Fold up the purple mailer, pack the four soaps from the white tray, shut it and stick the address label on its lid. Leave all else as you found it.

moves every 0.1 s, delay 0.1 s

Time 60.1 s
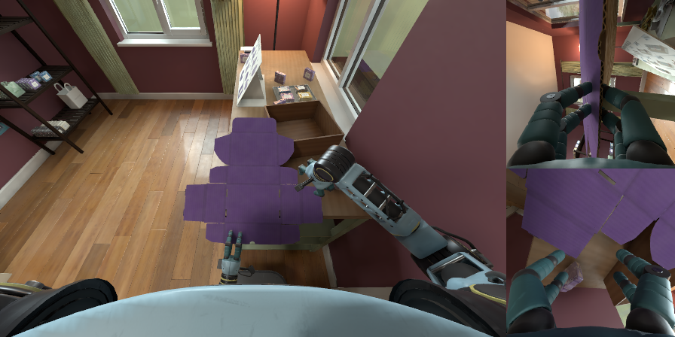C555 R551632329513592538445474580070t519457631i519543631m481543631r481457631e599601258 L482672293513473596500596527000t519508631i519496628m481496629r481508631e449618220 E500554

R458504491508479489500
R458505492508479489500
R458506492509479489500
R458506492509479489500 Lt500478488i500533470r500468478
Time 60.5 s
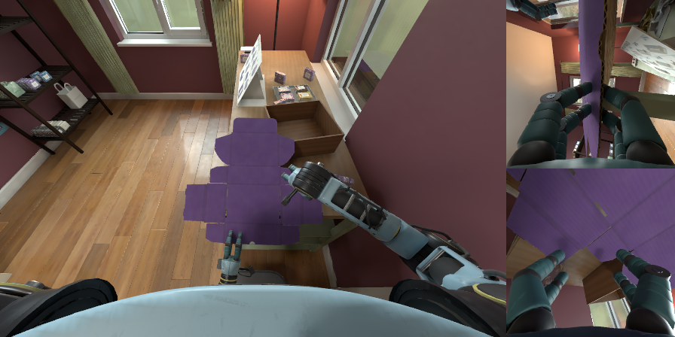C555 R538633327514586549425476562070t519457631i519543631m481543631r481457631e595603261 L482672293513474596500596526000t519508631i519496628m481496629r481508631e449618219 E500554

R459506492509479489500
R458507492508479489500
R459507492508479489500
R459507492508479489500 Li500533471m500533472r500467478
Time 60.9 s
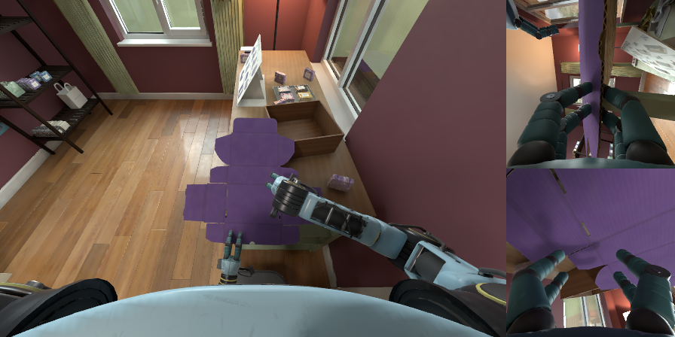C555 R525635325512579560410482541070t519457631i519543631m481543631r481457631e589605265 L482672293513474596500596526000t519508631i519496628m481496629r481508631e449618219 E500554

R459506492508479489500
R458507492508480489500
R459511491508480489500
R462517490507481490500
